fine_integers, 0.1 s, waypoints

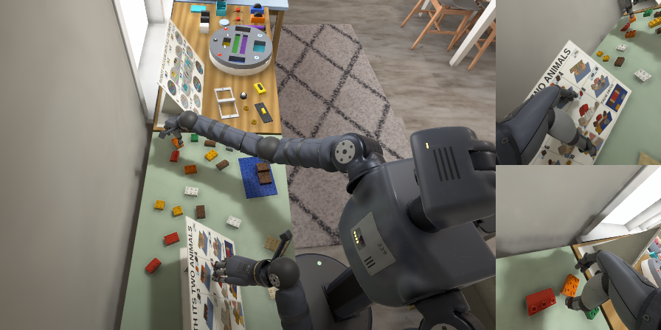R 528 -703 50, 0 0 -100, 41 -91 0, 59, tips 15 10 125, 24 83 125, 6 84 125, -10 40 66, -21 39 60. L 420 -60 202, 0 0 -100, -82 57 0, 96, tips 15 12 123, 21 -106 124, 4 -106 125, -13 -107 122, -28 -104 102. Base. Camera 533 179 1159, -20 -52 -83, -96 25 8
52750,-70251,5012,-30676,-6581,-27,5913,1468,954,12475,2381,8322,12490,613,8412,12484,-963,3994,6592,-2142,3887,5973,42046,-6027,20210,14558,-27839,6,9600,1509,1199,12309,2108,-10568,12423,400,-10622,12529,-1252,-10688,12155,-2814,-10439,10221,0,0,0

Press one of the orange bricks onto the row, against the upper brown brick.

52672,-70320,2808,-30731,-6737,-59,5943,1479,933,12379,2380,8338,12490,610,8428,12487,-968,3994,6578,-2123,3885,5972,42048,-6035,20210,14661,-27797,-1,9600,1509,1198,12309,2108,-10567,12423,400,-10621,12529,-1252,-10688,12155,-2814,-10439,10221,1,-1,-3
